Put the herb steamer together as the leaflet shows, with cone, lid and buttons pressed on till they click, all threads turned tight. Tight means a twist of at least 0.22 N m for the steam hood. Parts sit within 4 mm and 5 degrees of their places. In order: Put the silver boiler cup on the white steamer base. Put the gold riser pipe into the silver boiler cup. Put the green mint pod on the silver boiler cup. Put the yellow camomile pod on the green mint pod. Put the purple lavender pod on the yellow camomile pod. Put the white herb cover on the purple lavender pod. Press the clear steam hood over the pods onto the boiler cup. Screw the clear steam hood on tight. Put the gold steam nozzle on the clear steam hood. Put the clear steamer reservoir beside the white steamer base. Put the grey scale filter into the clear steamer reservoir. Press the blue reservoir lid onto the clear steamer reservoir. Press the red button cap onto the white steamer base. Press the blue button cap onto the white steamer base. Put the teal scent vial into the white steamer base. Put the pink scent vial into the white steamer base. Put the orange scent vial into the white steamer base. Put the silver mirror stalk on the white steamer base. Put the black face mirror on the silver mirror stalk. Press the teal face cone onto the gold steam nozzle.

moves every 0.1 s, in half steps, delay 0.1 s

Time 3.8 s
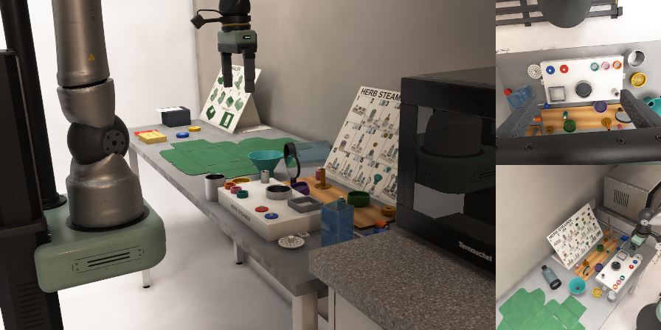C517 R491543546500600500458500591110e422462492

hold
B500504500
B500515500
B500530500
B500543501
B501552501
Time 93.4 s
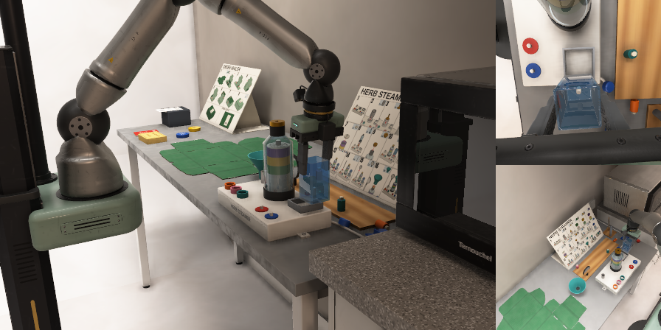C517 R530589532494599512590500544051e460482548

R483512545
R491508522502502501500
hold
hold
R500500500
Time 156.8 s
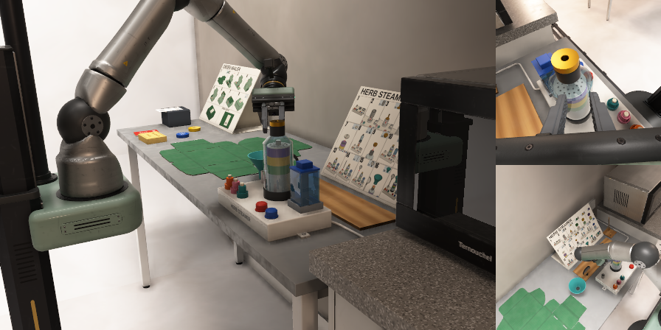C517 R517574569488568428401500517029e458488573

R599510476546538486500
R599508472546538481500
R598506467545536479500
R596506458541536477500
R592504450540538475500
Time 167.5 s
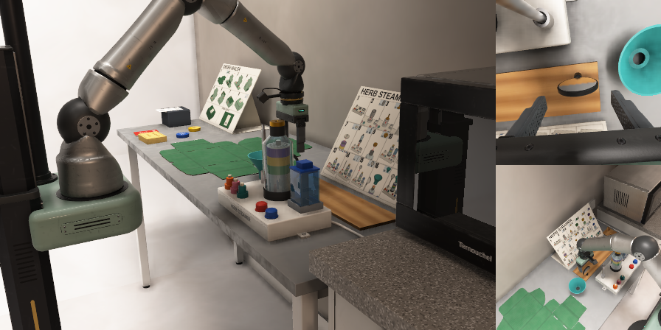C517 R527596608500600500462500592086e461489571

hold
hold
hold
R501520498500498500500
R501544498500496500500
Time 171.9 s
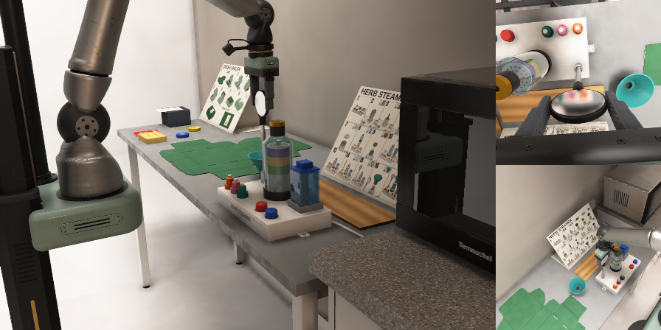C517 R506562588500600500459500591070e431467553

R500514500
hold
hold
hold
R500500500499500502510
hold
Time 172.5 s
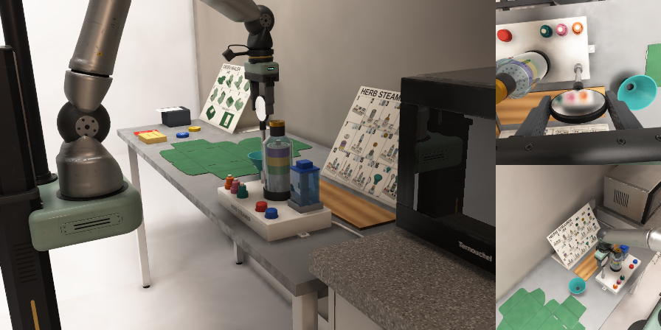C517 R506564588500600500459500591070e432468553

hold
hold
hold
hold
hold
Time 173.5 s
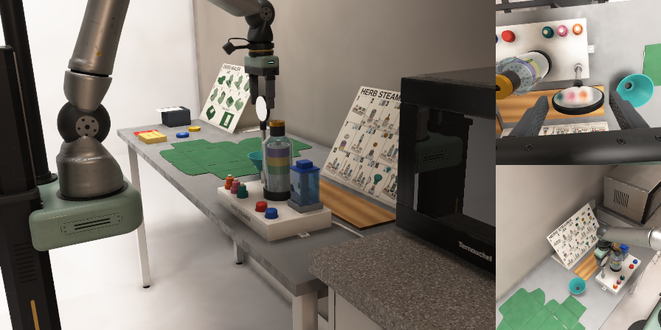C517 R506557588500600500459500591080e429466552

R510464519496500499500
R516496536493500495500
R524526554486498492500
R529544563478498489500
R533554569473500487500
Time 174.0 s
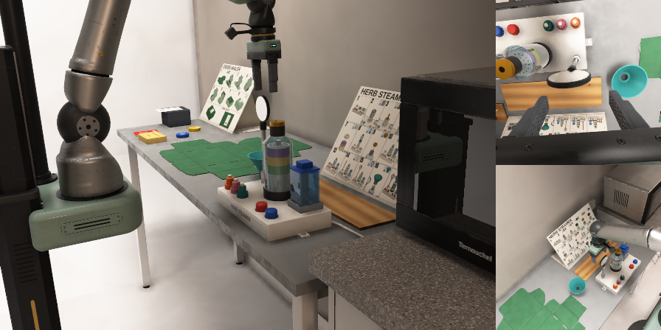C517 R510554597504600491458509590080e435470559

R531558568469500486500
R524558570469500486500
R518560569470500484500
R506560567470500484500
R495560569472500485500
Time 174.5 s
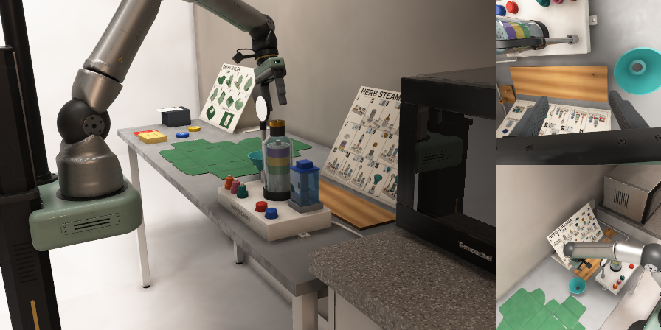C517 R517570616516592463462540583080e446484583

R485562571476498489500
R474562572482498491500
R465562568
R459560568
R458558565500500500500
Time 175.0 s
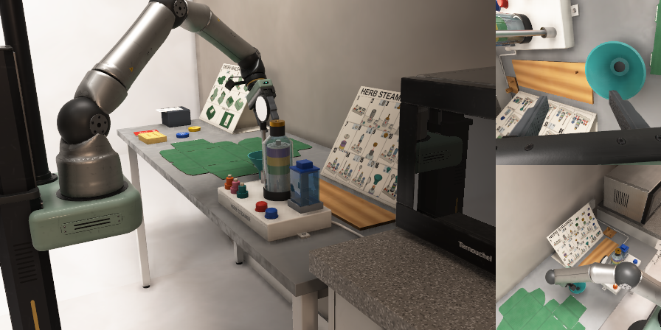C517 R511587635524583449466556575080e447500602

R456558562
R463548552
R474534539
R488518521
hold
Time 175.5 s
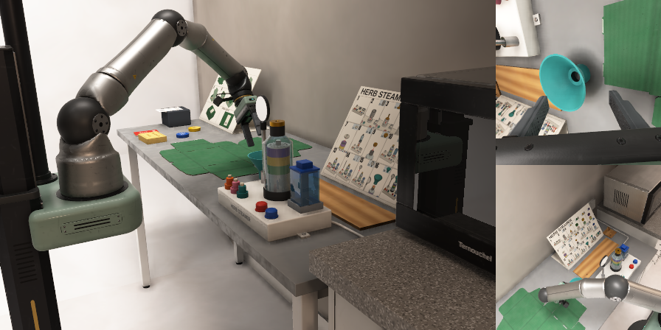C517 R501599649523583449466556575080e445510611

hold
hold
hold
R507526483500500500460
R514550469500500500460
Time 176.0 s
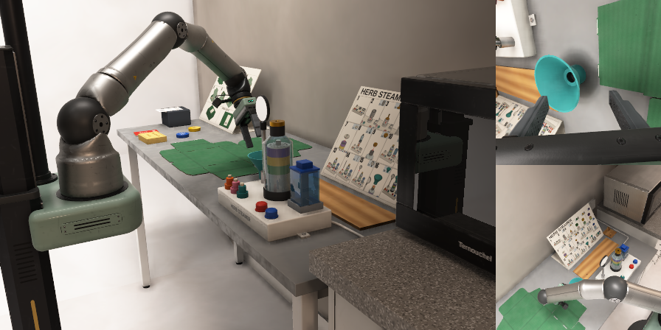C517 R502602648524583449466556575060e445510611

R517552468500500500460
R511540476500500500477
R505522487
hold
hold
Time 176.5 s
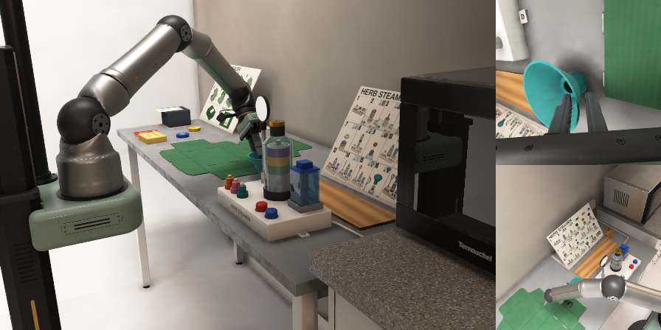C517 R504610643523583449466556575017e448512611

hold
R500500500500500500482
hold
hold
hold
R497480497
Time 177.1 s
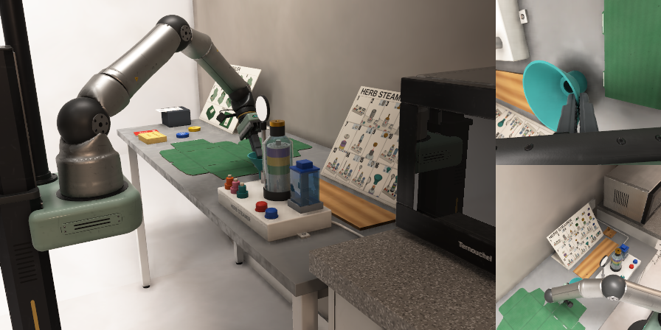C517 R504610643523583449466556575003e448512611

R491458490
R479440477
R467434464
R457428455
R454426452
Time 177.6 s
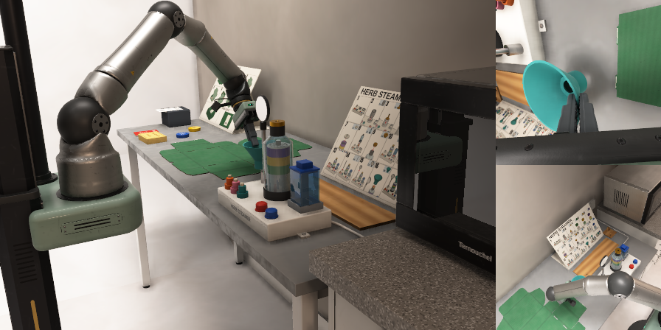C517 R499597637524583449466556575003e441497603

R453424450
R453424450
R453424450
R453426450
R452426447
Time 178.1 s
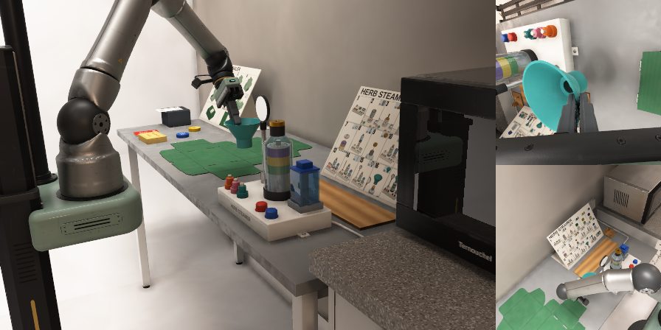C517 R486576623524583449466556575003e429478586

R454424448
R459426445
R468432445
R484440442
R502448439
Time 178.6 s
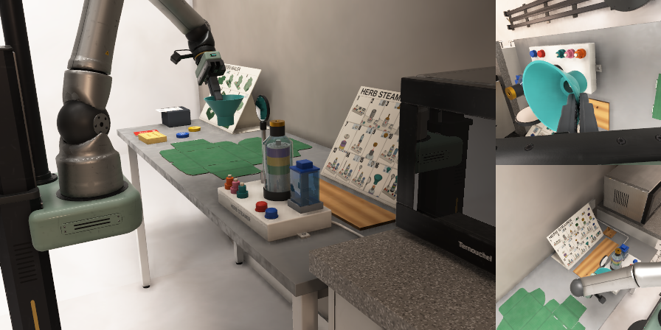C517 R475557608524583449466556575003e418467567

R524458434
R539470432
R556482434
R568488434
R575494435
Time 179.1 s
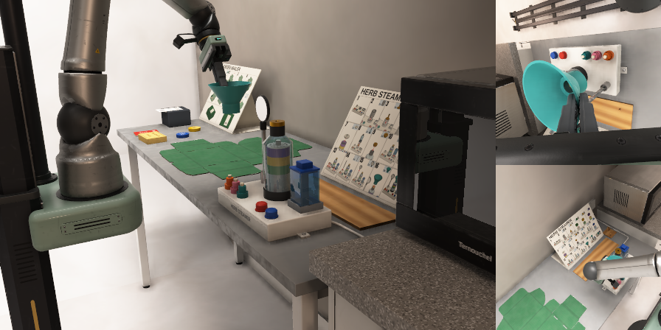C517 R485548590523583449466556575003e416464557

R577496435
R577498435
R571500438
R558504450
R542506465
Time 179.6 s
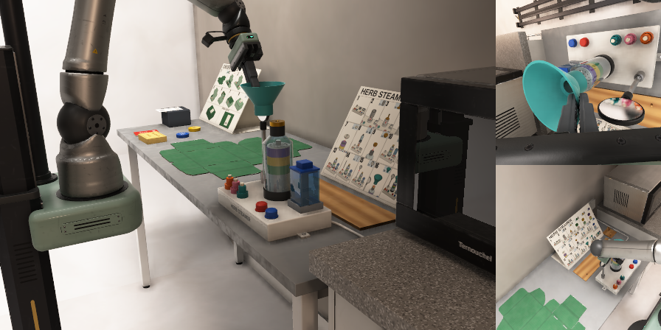C517 R505548572523583449466556575003e422465557

R522506483
hold
R500498500
hold
R500500500
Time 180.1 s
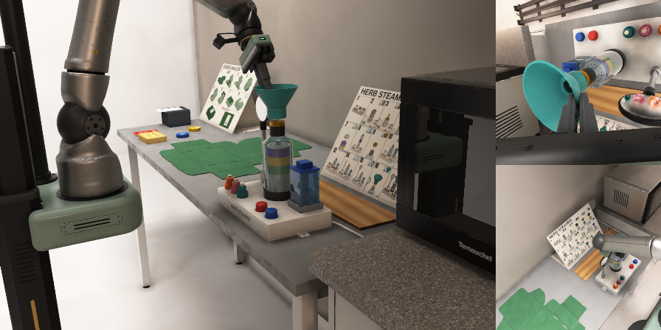C517 R509548569524583449466556575003e423466557

R500506500502500501500
R501512498
R503516499502500501500
R502522501
R500534500
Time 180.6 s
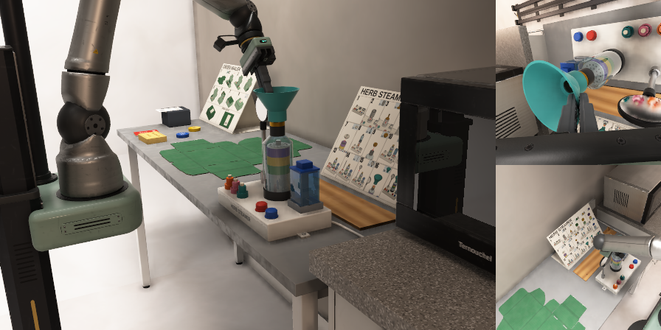C517 R510551569523583450465555576003e424466558

R500542500
R500536500
R500524500
R501512498
R501500498
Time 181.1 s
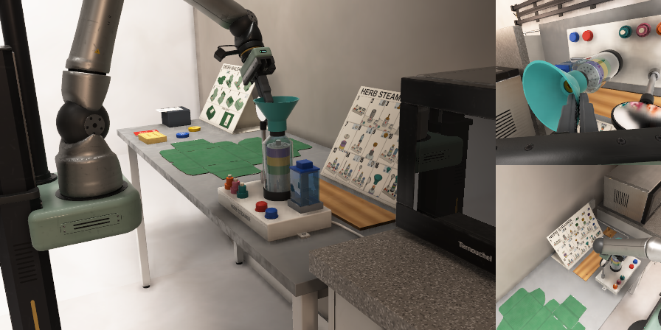C517 R509556569523583449466556576003e426467559

R501496498
hold
hold
R500498500500500500510
hold
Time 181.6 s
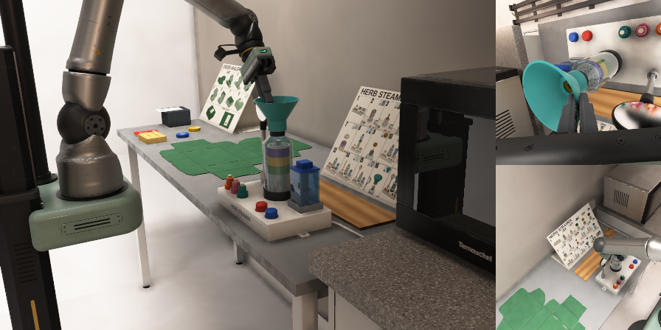C517 R509556569523584450465555576013e425467559

hold
hold
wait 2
R496482511499500502540
R492464521499500502540
R492460516500500500526
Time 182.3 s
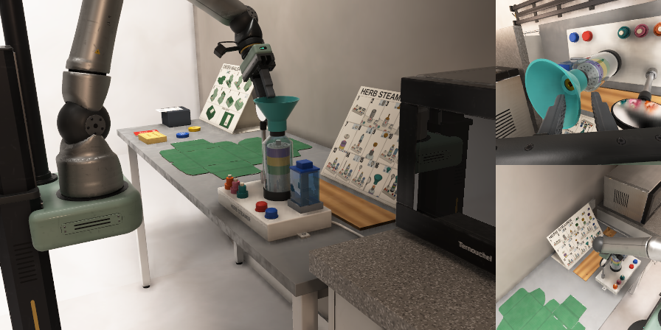C517 R509552571522584450465555576053e424466558

R497464501504500501500
R507468483513500505500
R516472465522500511500
R517478457527500513500
R519480458527500513500
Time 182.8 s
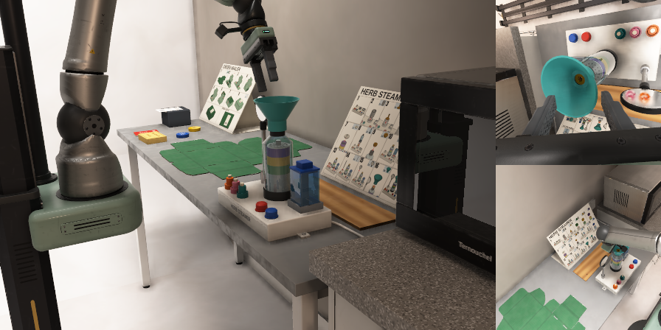C517 R511544565517591463462541583059e421465552

R516482459522500511500
R516486463515500506500
R509492478
hold
hold
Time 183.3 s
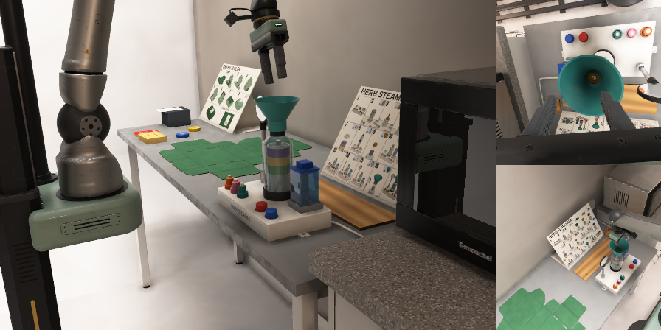C517 R514540558512596474460529587059e422464549

R492482499504500501540
R484462496509500504540
R479448494516500508533
R478444496522500511500
R477442498525500512500
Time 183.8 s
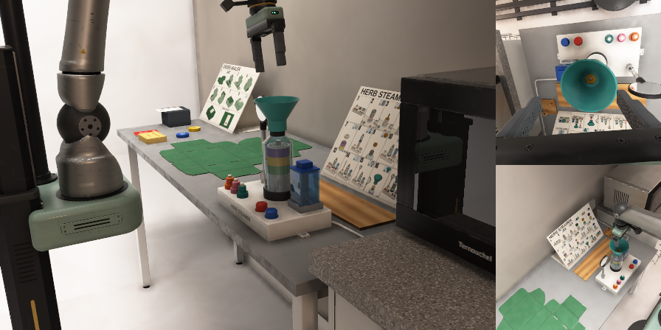C517 R509530557507599485459516590110e417463546

R475444497525500512500
R482452497518500509500
R486460497510500506500
R493478497
hold
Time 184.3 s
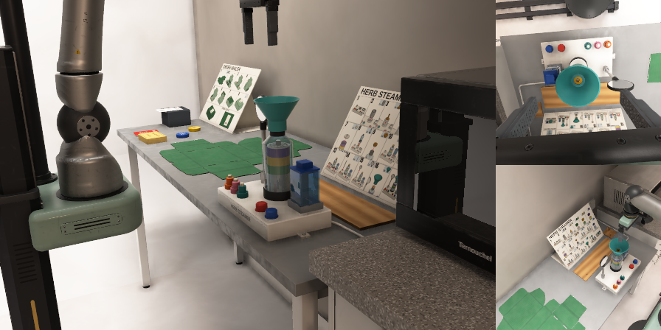C517 R505518556500600500458500591110e415463543

hold
hold
hold
hold
hold
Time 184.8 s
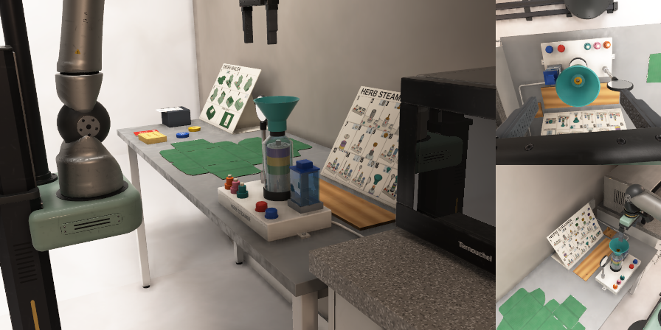C517 R505518556500600500458500591110e415463543

hold
hold
hold
hold
hold
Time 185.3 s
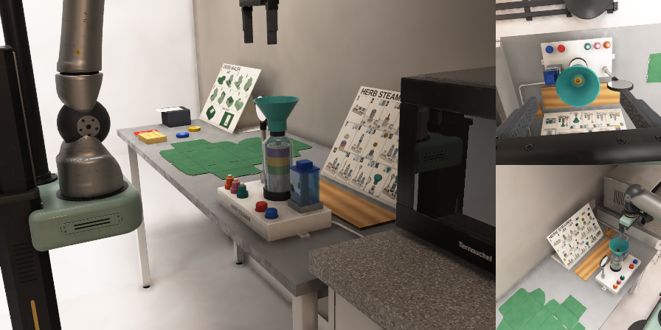C517 R505518556500600500458500591110e415463543

done
